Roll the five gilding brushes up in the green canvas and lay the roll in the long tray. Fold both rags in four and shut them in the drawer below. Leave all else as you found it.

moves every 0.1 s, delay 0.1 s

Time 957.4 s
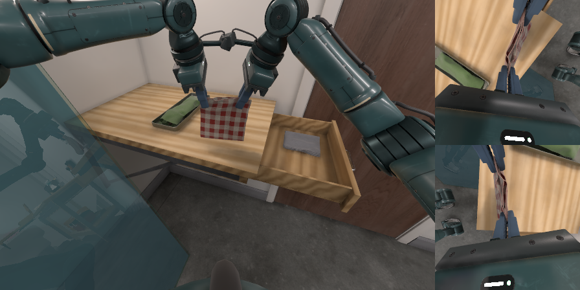C538 R517550363470591527503472596004e583543309 L493549364520594527497528404004e427508307 E502538

R501500501 B534468452
B536464447
B536464446
B535465448
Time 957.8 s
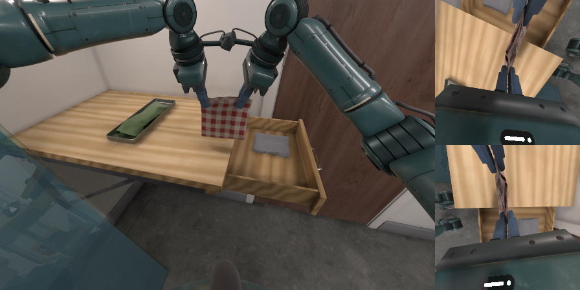C538 R517550363470591527502473596004e583543308 L493550364520594526497527404004e427507307 E502538

L499499499 B533467452
B528473460
B522479467
B515486477
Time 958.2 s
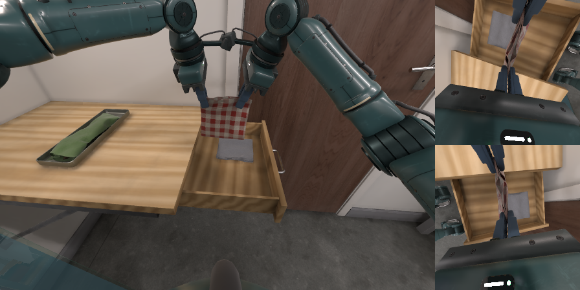C538 R517550363469591527502473596004e581543308 L493550363519595526497527404004e425507305 E502538

B507493489
hold
hold
hold
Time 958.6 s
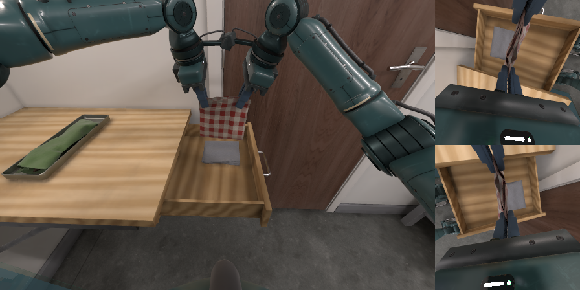C538 R517549363470591527502472596004e579543308 L493549363520594526497527404004e424507304 E502538

hold
hold
hold
hold
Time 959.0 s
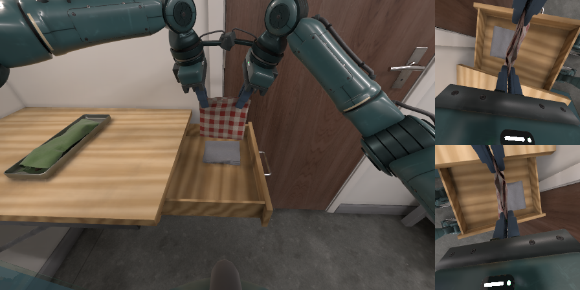C538 R517550363470591527502472596004e579543308 L493550363520594526497527404004e424507304 E502538

hold
hold
R500504499 L500504500
R500509499 L500509499
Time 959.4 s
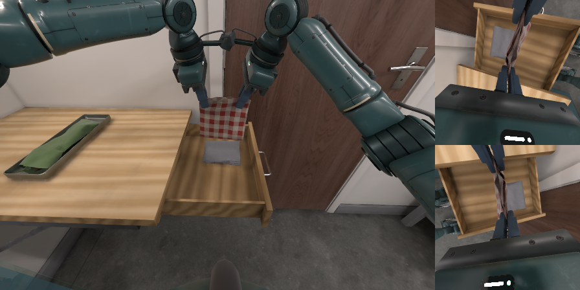C538 R517550363470591527502472596004e580544308 L493550363520594526497527404004e424508304 E502538

R500515499499500500500 L500514498499500501500
R500517498498501499500 L500518498
R500519497 L500520498498500502500
R500520498 L500520498
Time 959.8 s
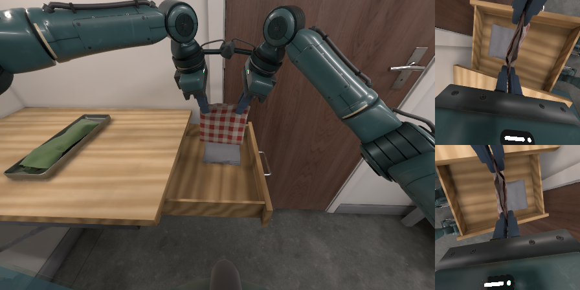C538 R517556362471592526503474596004e581548307 L493556363519595526497526404004e423510305 E502538

R500520498499500500500 L501520498499500501500
R500520498498500500500 L500520498499500501500
R500520498498501499500 L500519498499500501500e501504502
R500520499 L500520498499500501500
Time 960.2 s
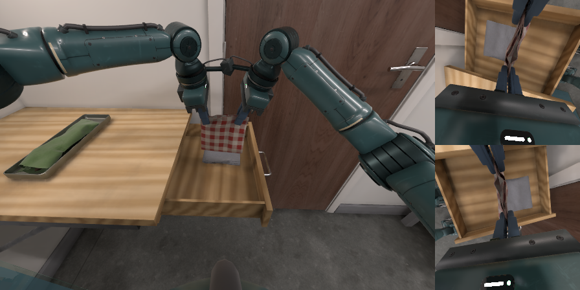C538 R517564361471593524503476597004e582553306 L494564362517596524497525403004e423513306 E502538

R500519499499500499500 L500520499499500502500
R500520499498500500500 L500520499498500502500
R500519499498500500500 L500519499
R500520499 L500520499499500501500
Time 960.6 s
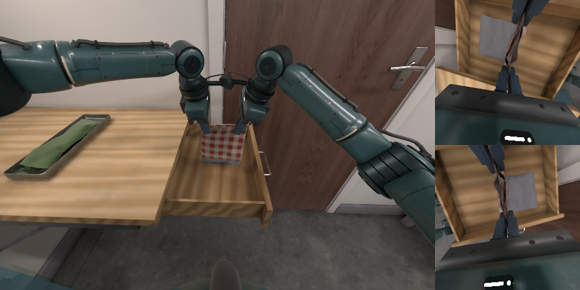C538 R517573361472593522503478597004e583557305 L494572362515596522497523403004e424516307 E502538

R500519499499500499500 L500520500499499501500
R500520499 L500519499498500501500
R500519498499501500500 L500519497499500501500e502505502
R500519495 L500518495e500503501
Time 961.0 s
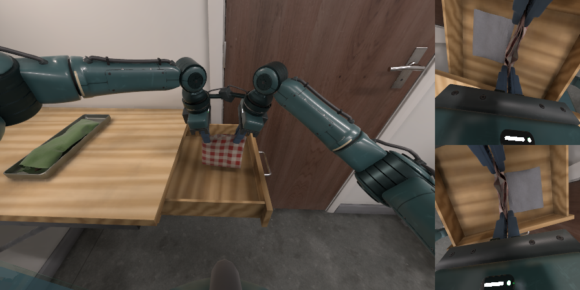C538 R517581360473594521503479598004e583561304 L494581361513597520497521402004e424520309 E502538

R500514490 L500515490
R499511486 L499512486
R499510483 L499510483
R500510483 L499510483
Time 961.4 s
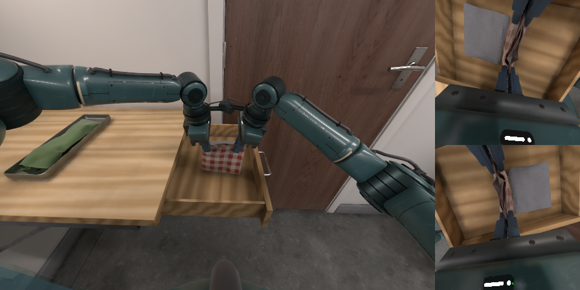C538 R517587356473594521504479598004e586566302 L494587357513597521497521402004e422521308 E502538

R500510483 L499510483499500500500
R499510483 L499511483
R499512484 L499512484
R500513486 L499513485e497500499
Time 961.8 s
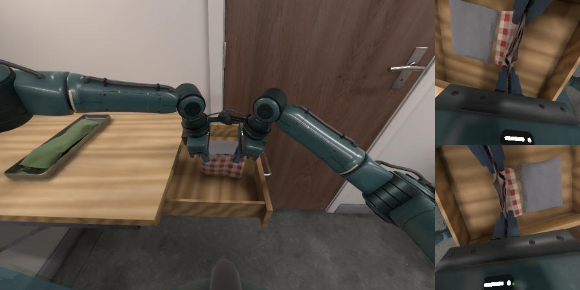C538 R516591349473594521504479598004e589570299 L493591350513597520497521402004e420522308 E502538

R500514486 L499513486
R500513486 L500513486
R499514486 L500514486
R499515487 L499515487
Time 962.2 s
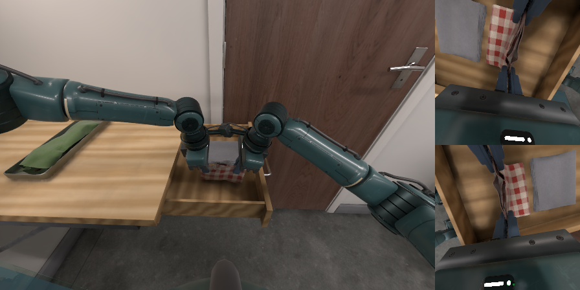C538 R516597343473594521504479598004e592574296 L493597344513597520497521402004e419523307 E502538

R500515488 L499515487
R500515488 L500515488
R499516488 L500516488
R499515489 L499516489
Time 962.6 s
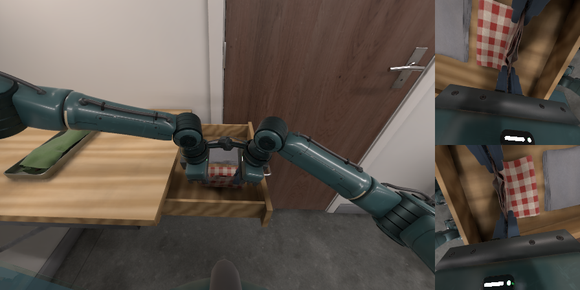C538 R516603338473594521504479598004e593576293 L493603339513597520497521402004e418524308 E502538

R500512491 L499513491
R500509493 L500509493
hold
R500502499
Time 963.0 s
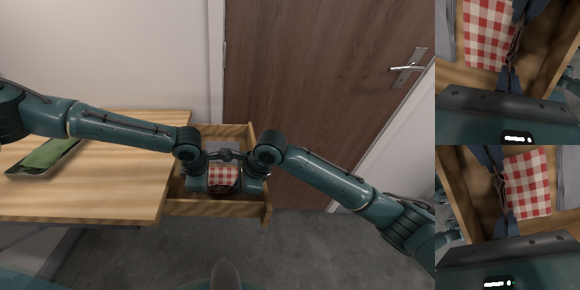C538 R516608334473594521504479598004e594579290 L493608335513597520497521402004e418527308 E502538

L500500500
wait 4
L499500499
hold
hold
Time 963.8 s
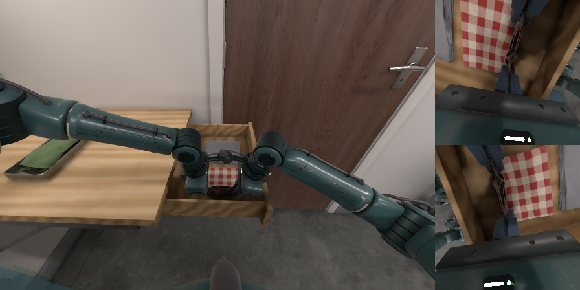C538 R516608334473594521504479598004e595579290 L493608335513597520497521402004e418527308 E502538

hold
R500501498 L500501499
R499501497500499500510 L500501498500500500510e502496500
R500501495500499500505 L500501496500500501505
R500501495500500500514 L500500495500500501516
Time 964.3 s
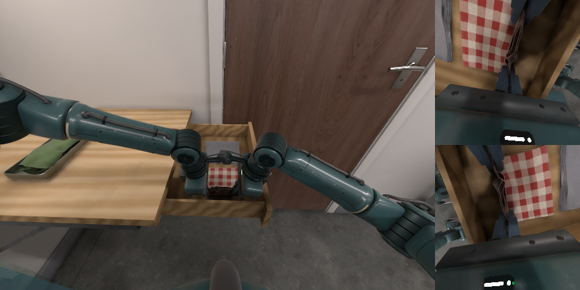C538 R516609333473594521503479598009e595580290 L493609334513597520497521402009e418526308 E502538

R500499495 L500499495
R499496495500500500514 L500497495500500500516
R499494495 L500494495
R500493496500500500504 L500493496500500500505
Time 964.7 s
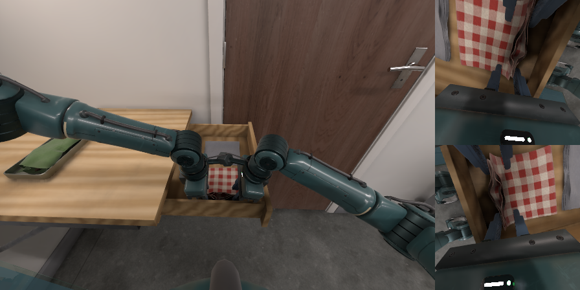C538 R516607331473594521503479598026e595580290 L493607331512597520497521402026e418525308 E502538

R500493497 L500493497
R500492498 L500493497
R500492498 L500492498
R500492498500500500504 L500492499500500500503
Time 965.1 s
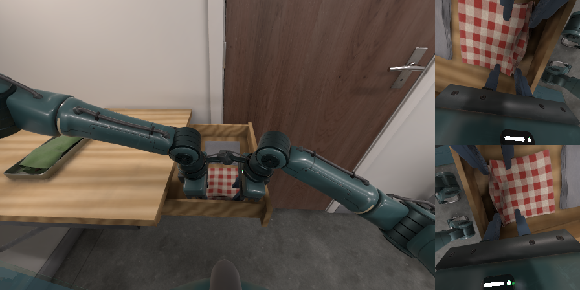C538 R516604330473594521503479598030e595579290 L493604330512597520497521402031e417523307 E502538

R500492499 L500492499
R500492499 L500493499
R500494499 L500494499
R500495499 L500495499
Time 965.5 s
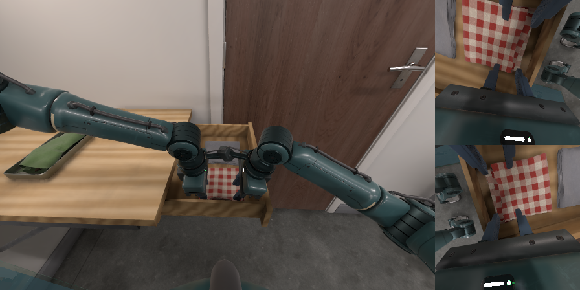C538 R516601329473594521503479598034e595577291 L492601330512597520497521402034e417522306 E502538

R499492500 L500492500
R500488500500500500503 L500488500500500500503
R500484500 L500484500
R500481500 L500481500
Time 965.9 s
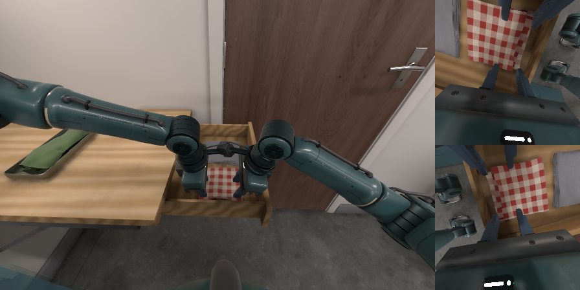C538 R516597329473594521503479598037e595576293 L492597330512597520497521402037e416520305 E502538

R500477501 L500477500
R500475501 L500475501500500500503e497486494
R500472501e498480511 L500471502e498484493
R501470502e502470512 L500469502
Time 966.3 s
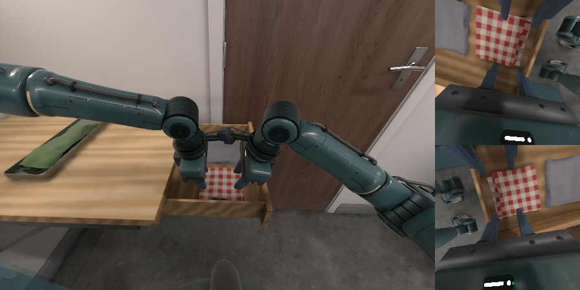C538 R516586329473594521503479598037e593570297 L492586330512597520497521402040e415514303 E502538

R505470502503499500500e507473507 L496469500501500499500
R509471502506499501500 L492469499503500499500
R512474501508499502500 L489470498504500499500
R513476502509499503500 L488472497505501499500
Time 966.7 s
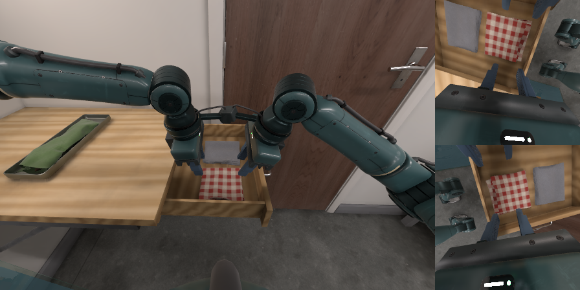C538 R519574330471592527502472596037e597561298 L490573330514596524497525403040e410509299 E502538

R513479502509499503500 L487476497504501498500
R512482502508499502500 L489479497504500498500
R509486501506499502500 L491484498503500499500
R506491501504500501500 L495489498
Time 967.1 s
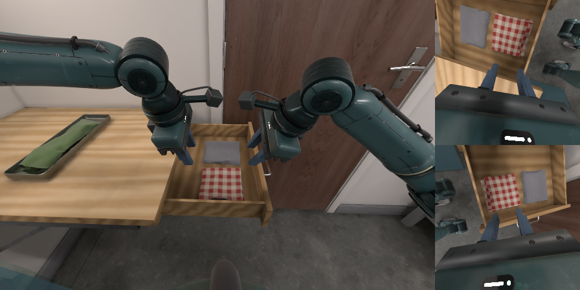C538 R524566331468587537502461592037e603559295 L485564329516594530497530405040e404507293 E502538

R503495500502500501500 L497494499501500500500
R501499500501500500500
R500500500
hold
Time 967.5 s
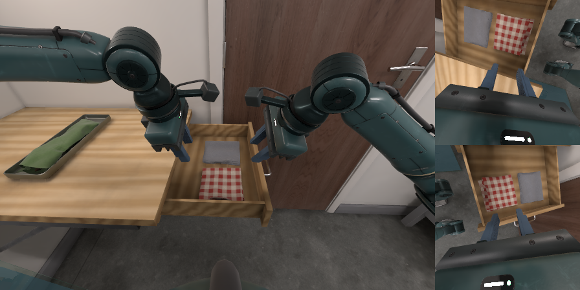C538 R524565331467586539502459591037e603559295 L484562328516594530497531405040e403507292 E502538

R501501501500500500496
R506504501501499503500 L498499499
R512507502501498506495 L494498498
R519510504502496509500 L490496497501500499500e490499491
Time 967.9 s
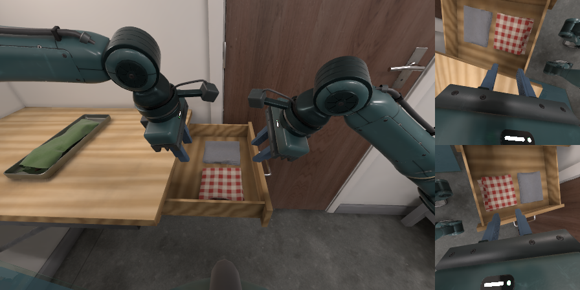C538 R527566331463584539503459591028e607561291 L483562328516594530497531405040e402507292 E502538

R525513505503494511495 L488495497
R528515505503493512500 L487494497501500499500
R528516506503494512495 L487493496
R523520507503494512500 L486494496501501499500
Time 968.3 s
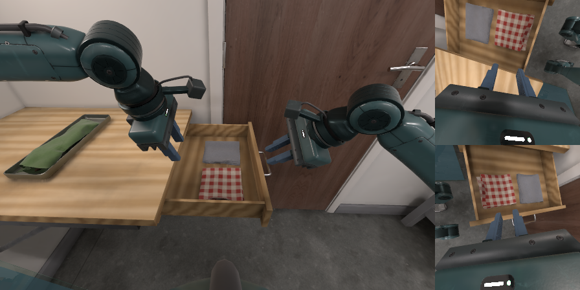C538 R538572334447575539502455589018e620567274 L478559326517593532497533406040e397507287 E502538

R519524506502494512494 L486494496
R515527507502495511500 L487494496501500500500
R512529507503495510496 L487494496501500500500
R511531507503495510500 L487494496501500499500
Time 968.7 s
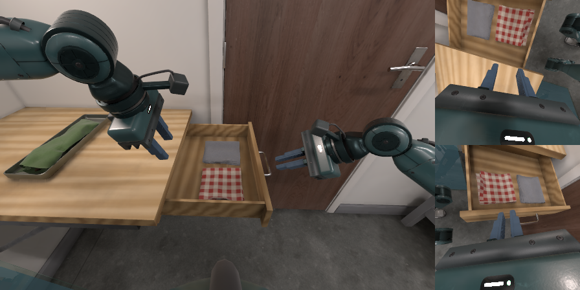C538 R544583336432564536502452588007e625571260 L472557325518593533497534406040e391509283 E502538

R510531506502496509500 L487494496501500499500
R506532505502497507500 L487494497
R501533504501497505497 L486495496501500500500
R495533503501498503500 L486495496501500499500
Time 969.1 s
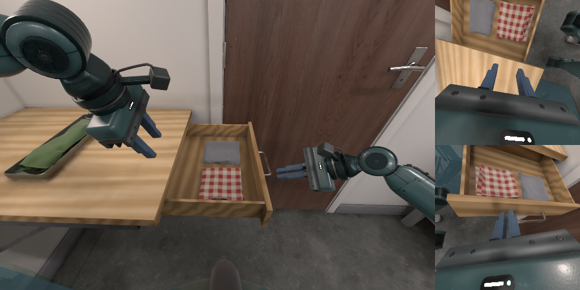C538 R547597339424555534503451587000e624578255 L467554323519592535497536407040e386511278 E502538

R491530502501499502500 L487494496501501499500
R488523502 L490495497
R488515501 L493497498501500500500
R492506500500500500500 L496499499
